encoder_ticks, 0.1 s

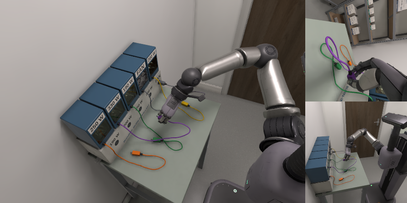R joints 137 57 59 115 -54 -42 -53, 476 -67 962, 47 6 -88, 0 100 7, 13, tips 13 27 104, 20 53 105, 5 53 105, -8 36 47. Torso joints 622. Base. Camera 248 286 1579, 39 -51 -77, -87 -47 -13
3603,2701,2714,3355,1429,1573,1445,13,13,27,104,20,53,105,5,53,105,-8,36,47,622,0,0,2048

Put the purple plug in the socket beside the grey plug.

3603,2829,2713,3335,1466,1491,1326,0,14,39,101,19,47,103,5,46,103,-8,37,46,622,0,0,2048
